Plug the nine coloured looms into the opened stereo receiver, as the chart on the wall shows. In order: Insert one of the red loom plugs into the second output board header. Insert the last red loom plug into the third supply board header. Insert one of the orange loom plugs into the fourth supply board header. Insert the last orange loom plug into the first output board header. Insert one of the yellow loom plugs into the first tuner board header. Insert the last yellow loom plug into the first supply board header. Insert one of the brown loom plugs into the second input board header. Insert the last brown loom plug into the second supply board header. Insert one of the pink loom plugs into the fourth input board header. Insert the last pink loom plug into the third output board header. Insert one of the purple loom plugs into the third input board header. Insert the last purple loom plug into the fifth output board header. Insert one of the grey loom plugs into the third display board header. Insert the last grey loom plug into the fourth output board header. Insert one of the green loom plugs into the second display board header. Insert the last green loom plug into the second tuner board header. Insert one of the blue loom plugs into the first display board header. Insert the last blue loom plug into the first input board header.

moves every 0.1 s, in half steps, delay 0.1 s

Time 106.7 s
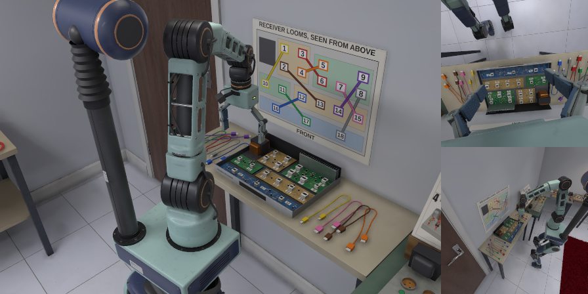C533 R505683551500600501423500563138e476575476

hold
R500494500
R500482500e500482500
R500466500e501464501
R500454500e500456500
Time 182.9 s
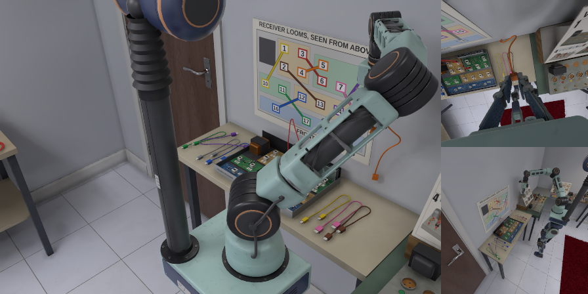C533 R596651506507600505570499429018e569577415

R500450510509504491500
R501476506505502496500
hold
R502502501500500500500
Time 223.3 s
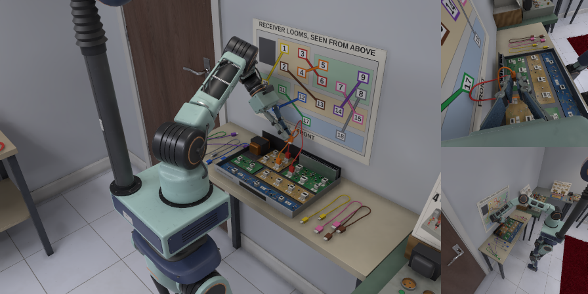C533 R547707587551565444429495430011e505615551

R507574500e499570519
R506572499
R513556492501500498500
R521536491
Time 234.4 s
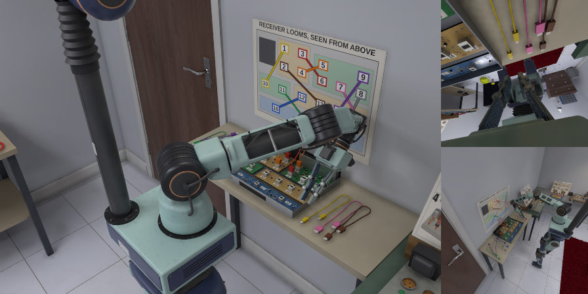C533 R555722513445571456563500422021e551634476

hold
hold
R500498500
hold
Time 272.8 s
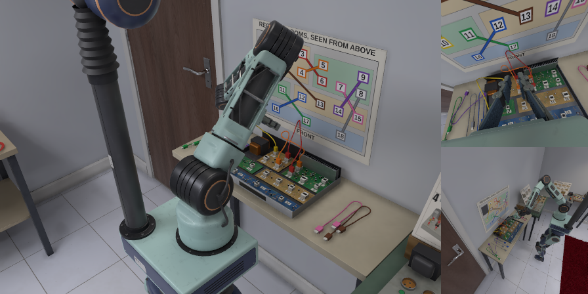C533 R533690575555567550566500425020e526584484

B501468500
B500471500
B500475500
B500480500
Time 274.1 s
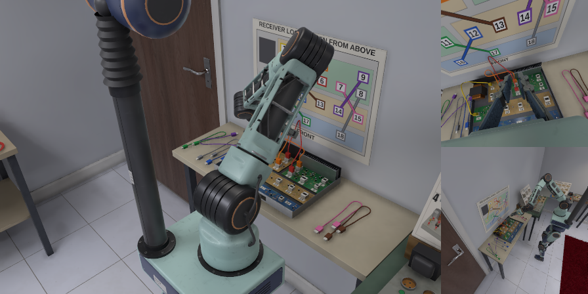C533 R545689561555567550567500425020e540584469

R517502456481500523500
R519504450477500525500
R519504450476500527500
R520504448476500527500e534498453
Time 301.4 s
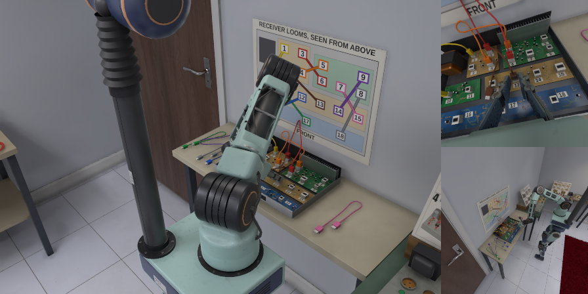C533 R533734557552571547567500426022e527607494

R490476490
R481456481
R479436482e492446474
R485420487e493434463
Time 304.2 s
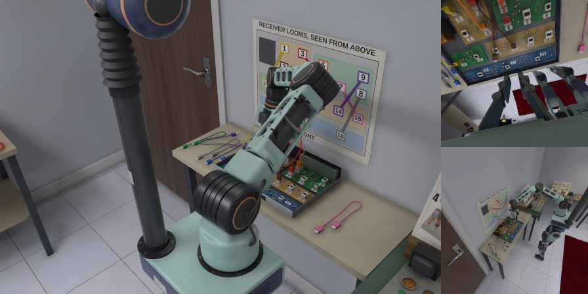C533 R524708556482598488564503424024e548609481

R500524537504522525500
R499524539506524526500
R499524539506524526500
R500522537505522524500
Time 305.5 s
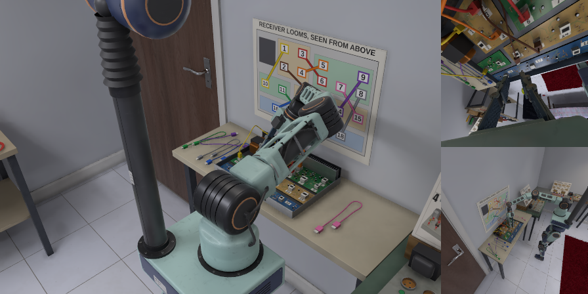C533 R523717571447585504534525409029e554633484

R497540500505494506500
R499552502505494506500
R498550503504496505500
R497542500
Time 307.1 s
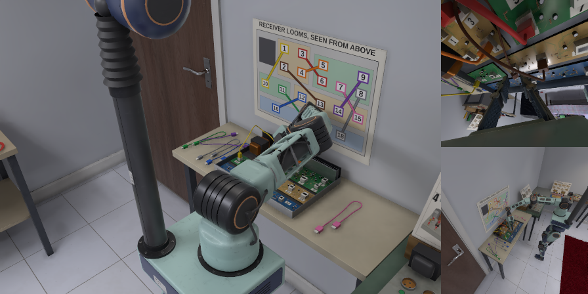C533 R523734571441581502535527410029e549649488

hold
R500500500500500500471
hold
hold
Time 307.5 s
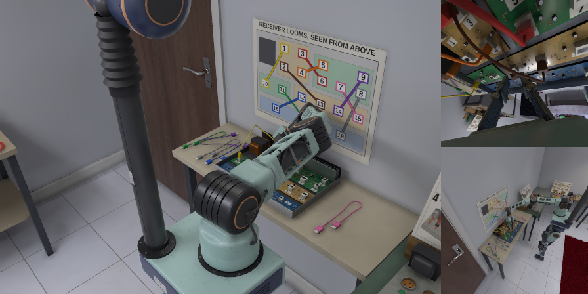C533 R523735571442581501535527410029e549649488

hold
hold
hold
hold
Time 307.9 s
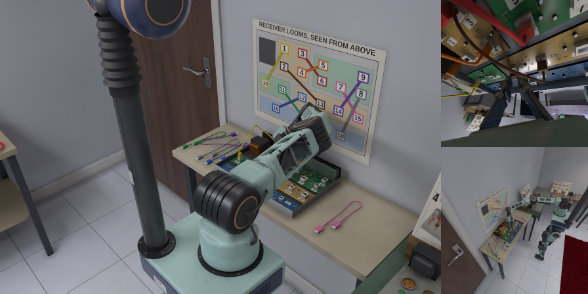C533 R523735571442581501535527410015e549649488

hold
R500500500500500500510
R500500500500500500505
hold
hold
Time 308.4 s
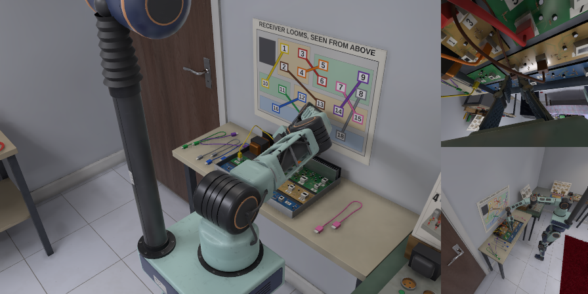C533 R523735571441581501535527410021e549649488

R500500500500500500480
hold
hold
hold
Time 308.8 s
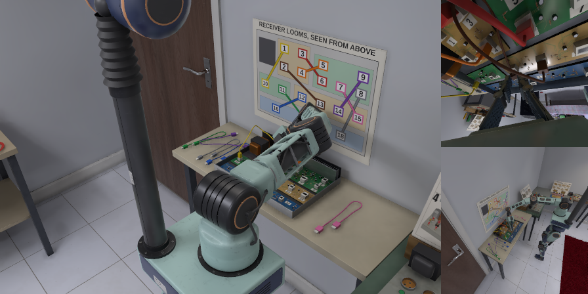C533 R523735571441581501535527410016e549649488

hold
hold
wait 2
R502470501
R502440501e517466487
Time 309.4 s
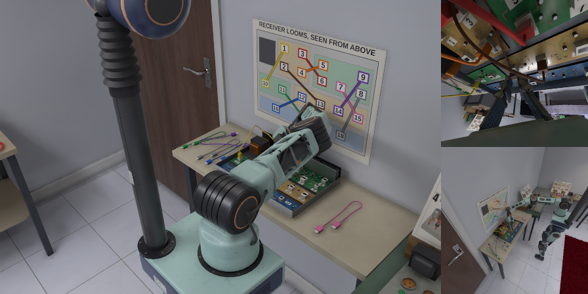C533 R523735571441581501535527410015e549649488

R502422501501500498500
R498422503501500496500
R497434510506498485500
R500450517510498475500
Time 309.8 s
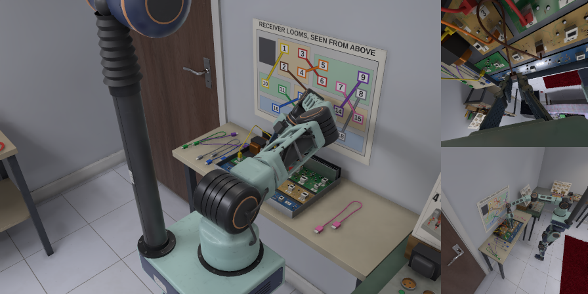C533 R523720571443582502536527410015e552639485

R501472518512498469500
R502488521515496466500
R502496521516496465500
R502498521513498465500
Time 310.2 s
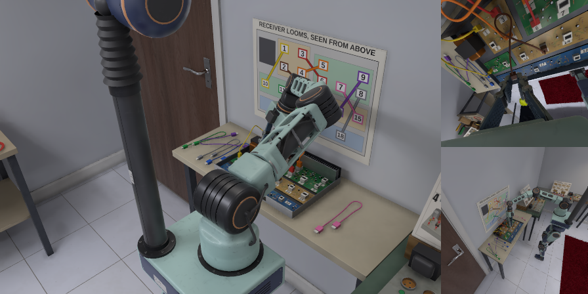C533 R523713575462592509543526414015e551624484

R502496521513498465500
R501496523516498465500
R502496521516498465500
R502496521513498465500
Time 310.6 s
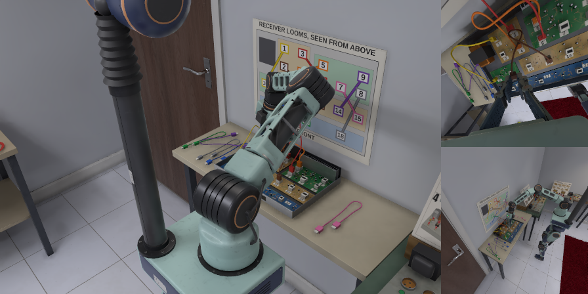C533 R523712580487597519551523417015e545612485

R501496523513498465500
R501496523514496463500
R502494521514496463500
R502494521513498465500
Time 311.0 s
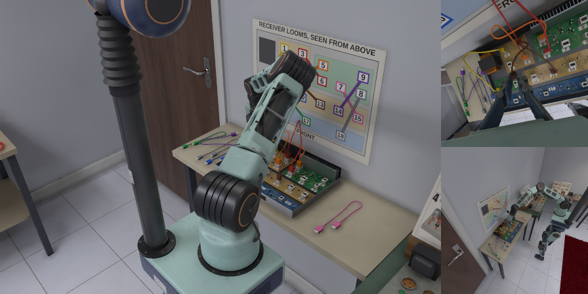C533 R524712585512595530559517421015e533603489

R502496521515498466500e432482519
R502496521516498465500e430490521
R502494521514498463500e430498521
R502496521514498463500
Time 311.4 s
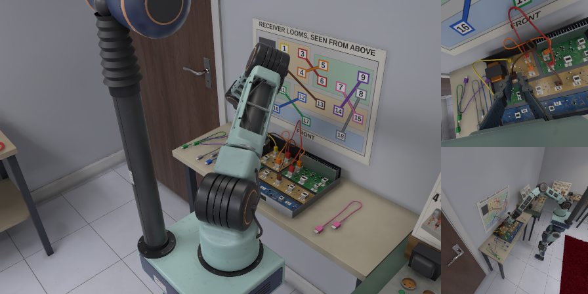C533 R524711589534585540564510424015e518598493

R502512521513498465500
R500530520513498468500
R499552514511498478500
R498568506505498489500
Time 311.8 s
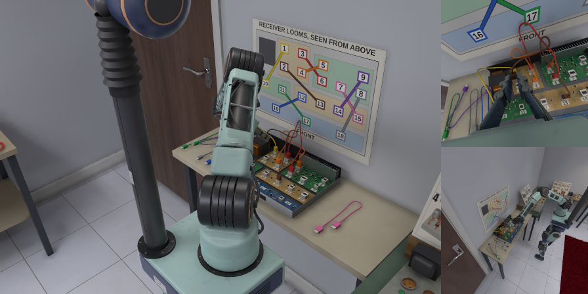C533 R524713594553570548566501425015e505603499

R502564501
R501548498
R500524497
R500506500
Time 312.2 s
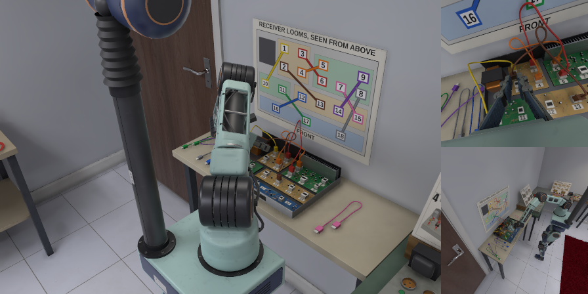C533 R524725595556566550567500426015e501614503

hold
hold
hold
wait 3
R498508499498506499500
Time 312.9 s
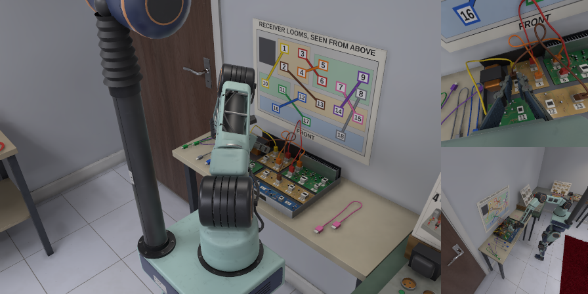C533 R524726595556566551567500426015e501614504

R495514496497510498500
R494518495495510496500
R495514496497508498500
R498512499
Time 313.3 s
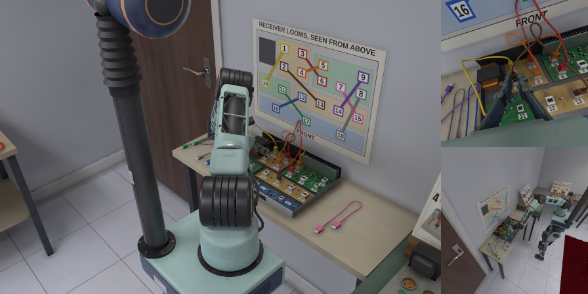C533 R524729594559566546563497422015e499618505

R500510503500502500500
R502510504
R500510503
R502512501
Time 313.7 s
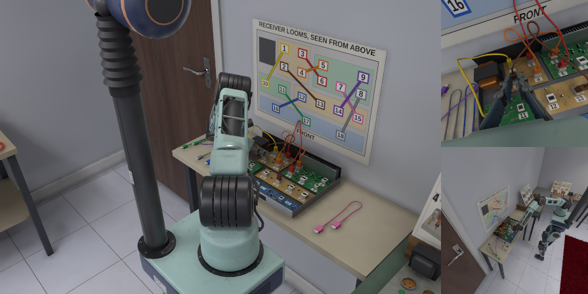C533 R523731595561566544561497421015e498621506

R501514498
R501512498
hold
hold
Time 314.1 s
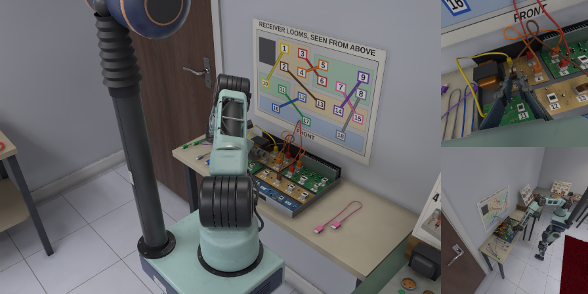C533 R523732595561565545561497421015e498622506

hold
R503514500
R503520500
R503524500
R503526500
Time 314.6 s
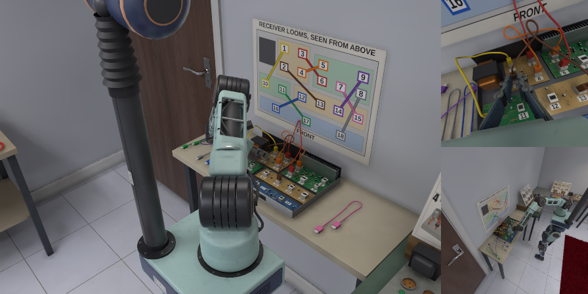C533 R523733595561565545561497421015e498623506

hold
R501518498
hold
hold
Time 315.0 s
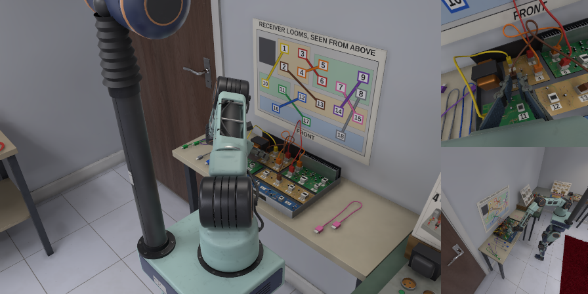C533 R523734595562565545561497421015e497624506

hold
R501508498
R501500498496500502510
R501500498496500502508
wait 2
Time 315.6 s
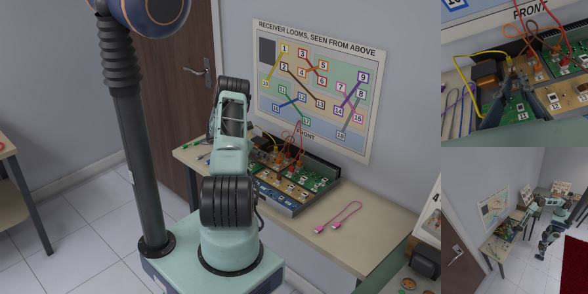C533 R524734595561566544561496421023e498623506

R497496498
R484480488e502476494
R468460479
R458438472
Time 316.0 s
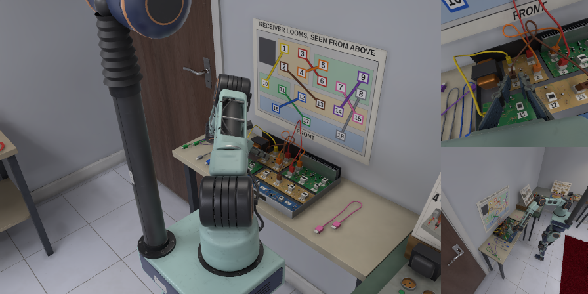C533 R522732593561567544561496421023e498621506

R452426468
R453412466
R460406471
R472400480
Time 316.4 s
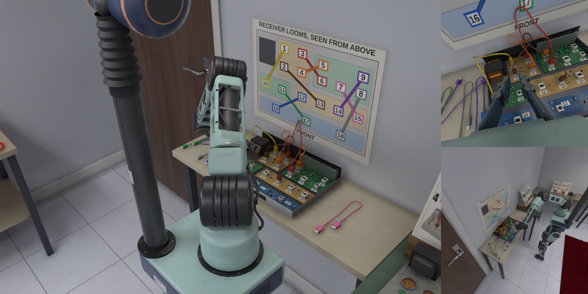C533 R514719588560566544561497421023e495606501

R482400487e507436463
R487414491
R490434493
R491460496
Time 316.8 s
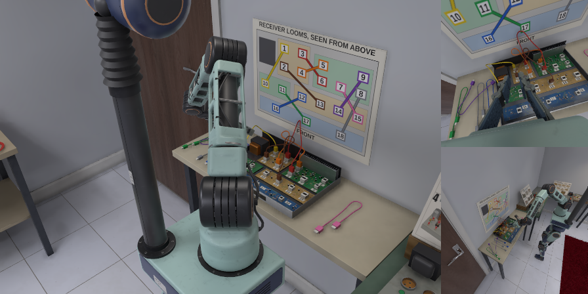C533 R508696583560566544561497421023e495591493

R497478498
R500492500
hold
hold
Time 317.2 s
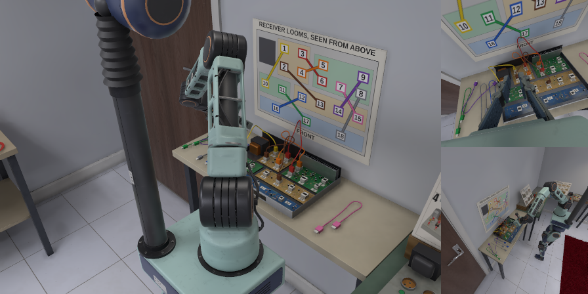C533 R507690582561567544561496421023e495588491

hold
R510498480494500508507
R522496459487500518500
R532492442481498523500
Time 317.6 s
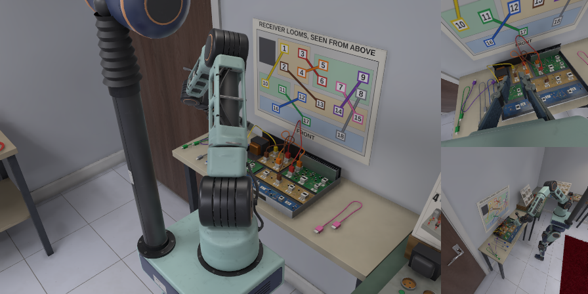C533 R508690580558570541561496421029e496586489

R535494434478498526500
R535492431477500528500
R536492430476500530500
R536494430476498530500
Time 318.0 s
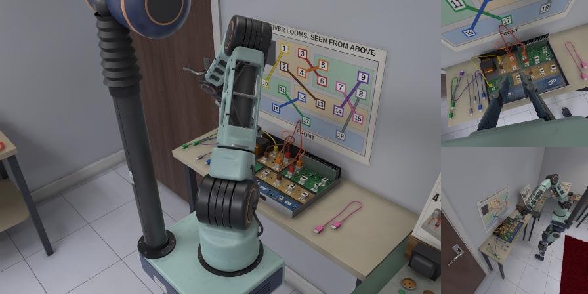C533 R515688565543585530563496422030e508577479

R538496431476498530500
R538500431474500528500
R539504432474500528500
R540510435475498531500
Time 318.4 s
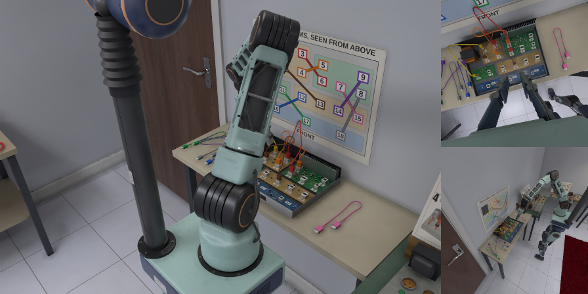C533 R524687551524596514564496423030e522573469

R543516435475498531500e578524475
R544522436476500530500e577534479
R545526438476500530500
R546534440476500530500
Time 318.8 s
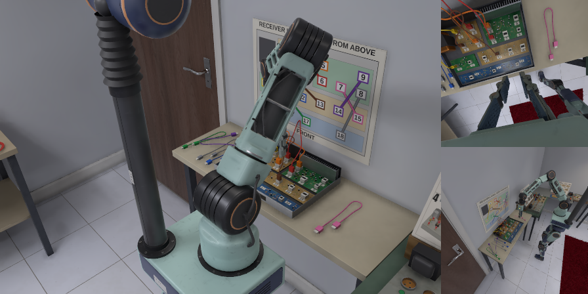C533 R533691537502600497566496425030e537577462

R547538442477498528500
R549544442477498528500
R551548443477500528500
R553554444476500527500
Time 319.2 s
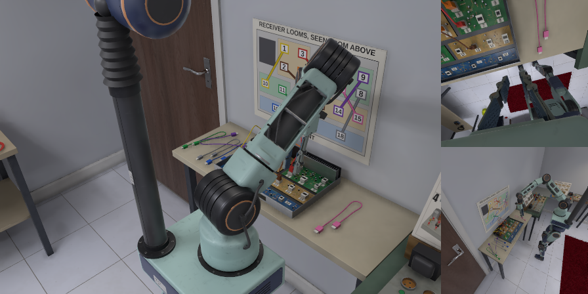C533 R544699524481596480567498426030e552588460

R553558444476498527500
R553560444477498528500
R552558446477500528500
R549556449478500526500
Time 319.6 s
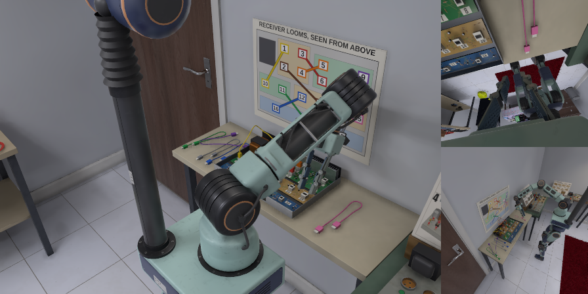C533 R555712512462585464568499427030e563607462

R546552454479498522500
R535538466484498515500
R523526475489498512500
R511512488
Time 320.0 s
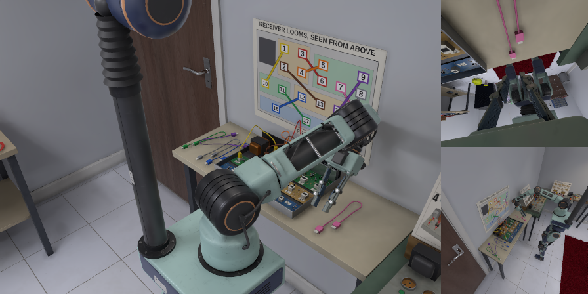C533 R564721504450573453568500427030e568627466

hold
R500500500
hold
hold
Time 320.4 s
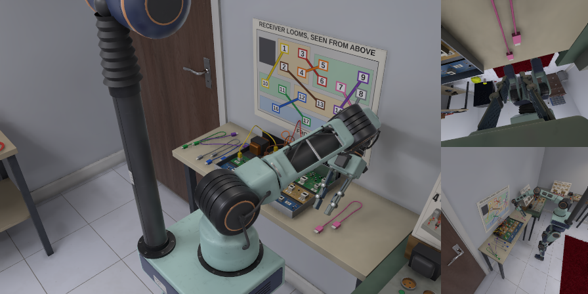C533 R565722502449571452569500427030e568631466

R500522500500502500500
R500542500500504500500
R500552500500506500500
R498552499500504500500
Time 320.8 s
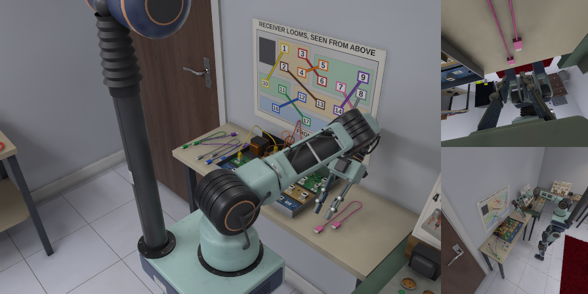C533 R565728502448571453567500426030e568634467

R498544499
R500530500
R502514501
R500504500
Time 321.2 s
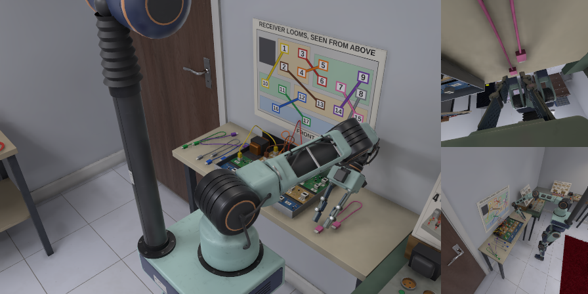C533 R565736502447571453566500425030e567641468

hold
R501500498
hold
hold
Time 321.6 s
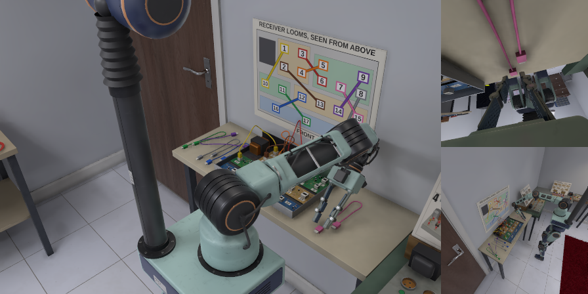C533 R565737502447571453566500425030e567641468

hold
R498508499
R498514499
R498516499
R500514500
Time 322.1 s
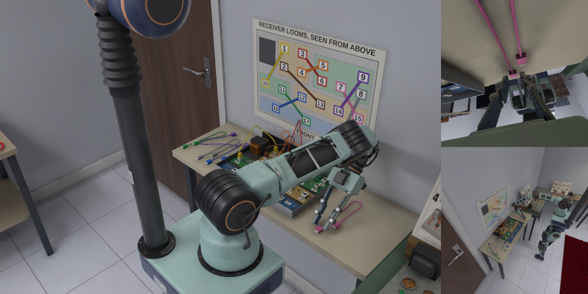C533 R565739502447571453566500425030e567642468

R500508500
hold
R500500500500500500470
hold
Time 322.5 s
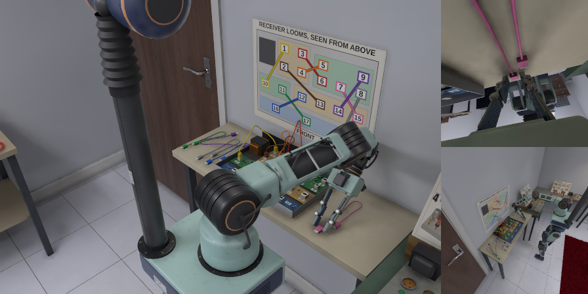C533 R565740502447571453566500425030e567644468

hold
hold
hold
hold
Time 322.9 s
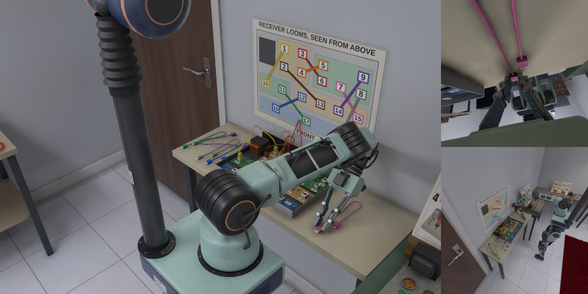C533 R565740502447571453566500425018e567644468

hold
hold
R500472500
R500444500
R503424500502500497500
